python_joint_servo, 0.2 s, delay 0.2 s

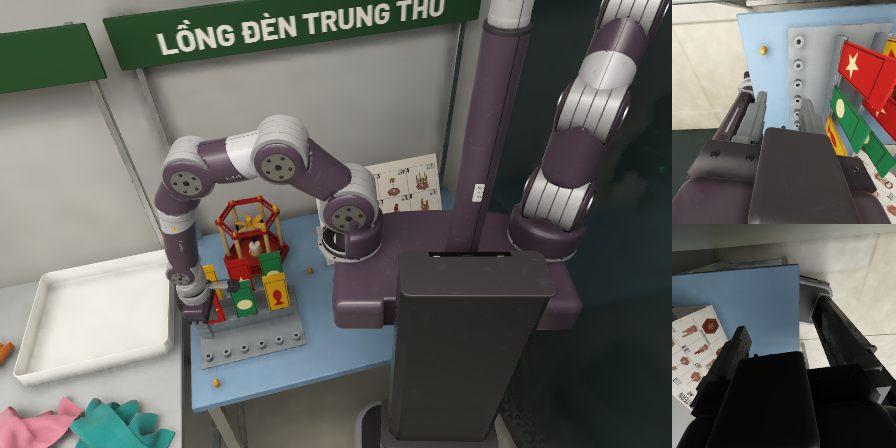R joints 32 17 11 142 1 11 35, 259 -310 379, 0 0 -100, -93 -38 0, 94. L joints 92 44 44 80 3 12 -3, 50 545 187, 1 -1 -100, 100 4 1, 44. Torso joints 962. Base. Camera -590 164 1140, 72 6 -69, 4 -100 -5
right.servo_j([0.552, 0.292, 0.187, 2.478, 0.016, 0.186, 0.614])
right.gripper.move(0.094)
left.servo_j([1.606, 0.775, 0.764, 1.403, 0.053, 0.211, -0.046])
left.gripper.move(0.044)
torso.move(0.962)
base.move(0.000, 0.000, 0.000)

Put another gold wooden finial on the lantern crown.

right.servo_j([0.551, 0.292, 0.188, 2.478, 0.012, 0.184, 0.619])
left.servo_j([1.708, 1.125, 0.698, 1.125, -0.012, 0.200, 0.029])
